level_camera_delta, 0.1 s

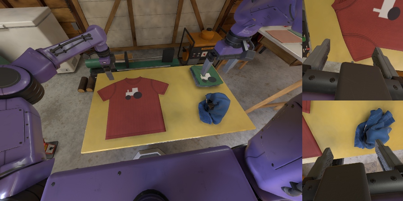R 285 311 354, 0 100 0, 99 0 14, 94. L -245 441 486, 1 100 0, 13 0 -99, 94. Base. Head -8 58. Camera 573, 0 85 53, 100 0 0

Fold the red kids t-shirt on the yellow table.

R476510513500486500493 L500500500500500500500
